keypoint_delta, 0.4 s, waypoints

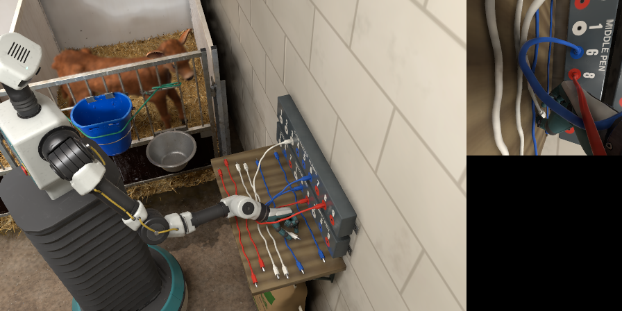R 138 1338 831, 51 69 -51, 71 0 71, 11, tips 14 29 124, 15 65 125, 6 44 74, -10 40 66, -21 39 60. Base. Camera 1350, -4 74 67, 100 5 0

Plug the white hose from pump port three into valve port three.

R501504500505501507493501494t501505500i501494500m500500500r500501500l500500500 B500500500
